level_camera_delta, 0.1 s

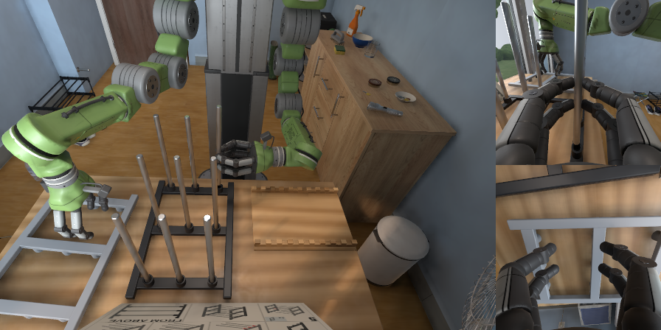R -353 570 362, 0 100 0, -7 0 -100, 61, tips 18 -39 147, 18 39 147, -18 39 147, -18 -39 147. L -45 511 539, -99 -1 -11, -11 0 99, 6, tips 18 11 145, 18 -11 146, -18 -12 146, -18 11 146. Base. Camera 666, 4 70 71, 100 -6 0

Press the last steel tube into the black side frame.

R500500500500500500501t500500500i500500500m500500500r500500500 L500502500501500499494t500477487i500536477m500536477r500465478 B500500500
